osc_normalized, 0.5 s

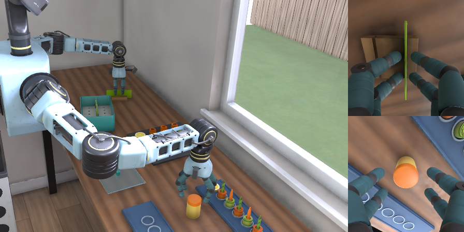R 448 -493 92, 0 1 -100, 71 -70 -1, 60, tips 19 -38 131, 19 38 131, -19 38 131, -19 -38 131. L 546 407 49, 0 0 -100, -35 -94 0, 12, tips 18 14 131, 19 -14 131, -19 -12 131, -19 13 131. Base. Camera -103 -1266 856, 45 76 -47, 88 -48 6

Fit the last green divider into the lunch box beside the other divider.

[0.000, 0.000, 0.000, 0.000, 0.000, 0.000, -0.08, 0.000, 0.000, 0.000, 0.000, 0.000, 0.000, 0.000, 0.000, 0.000, 0.000, 0.000, 0.000, 0.000, 0.000, 0.000, 0.000, 0.000, 0.000, 1.00, 0.000, -0.043, 0.003, 0.000, 0.035, 0.003, 0.000, 0.025, -0.002, 0.000, -0.019, 0.001, 0.000, 0.000, 0.000]
